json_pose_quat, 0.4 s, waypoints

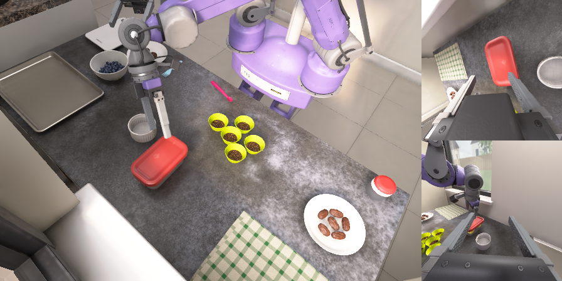R 407 -291 1053, 81 58 -12, 57 -82 -6, 80. L 547 -29 924, 22 45 -86, -13 -86 -49, 75. Camera 809 326 1480, -48 -34 -81, -65 76 7
{"right": {"position": [0.407, -0.291, 1.053], "rotation": [0.223, -0.719, -0.206, -0.625], "gripper": 0.080}, "left": {"position": [0.547, -0.029, 0.924], "rotation": [0.245, -0.961, 0.091, -0.090], "gripper": 0.075}}

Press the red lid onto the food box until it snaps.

{"right": {"position": [0.407, -0.290, 1.053]}, "left": {"position": [0.535, -0.036, 0.956], "rotation": [0.245, -0.961, 0.090, -0.089], "gripper": 0.079}}
